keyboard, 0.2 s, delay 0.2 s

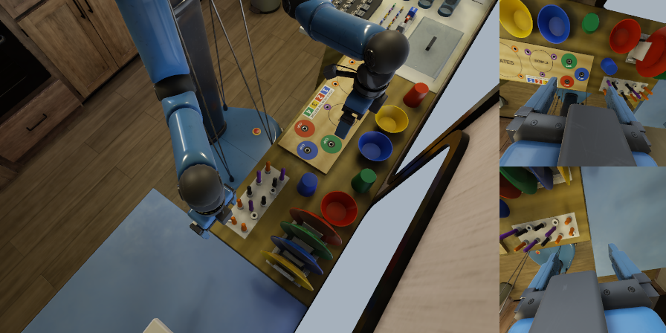R -102 703 176, 0 100 0, -60 0 -80, 94. L 238 637 409, 0 100 0, -60 0 -80, 94. Base. Camera 1671, -3 91 40, 100 3 0

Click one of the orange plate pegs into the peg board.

B 4 -43 -3.2
